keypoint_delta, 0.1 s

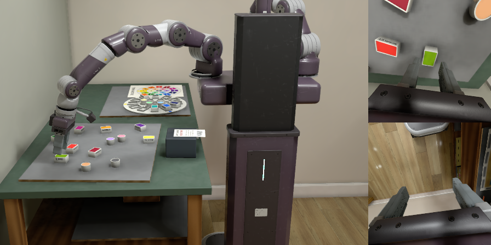R 295 560 2068, 0 100 0, -100 0 -4, 94. L -429 578 1426, -23 97 1, -9 -1 -100, 42. Base. Camera 637, 0 32 95, 100 0 0

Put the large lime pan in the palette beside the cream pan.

R500500500 L500503501500499500500499500 B500500500
